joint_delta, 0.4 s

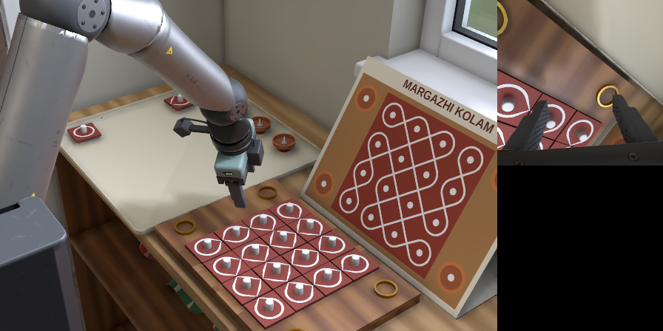R joints 75 24 0 114 12 23 -127, 202 -507 88, 17 -30 -94, 64 -69 33, 69. Torso joints 459. Camera -678 102 851, 68 -48 -56, -58 -82 0

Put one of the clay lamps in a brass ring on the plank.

R424582522394420413453500
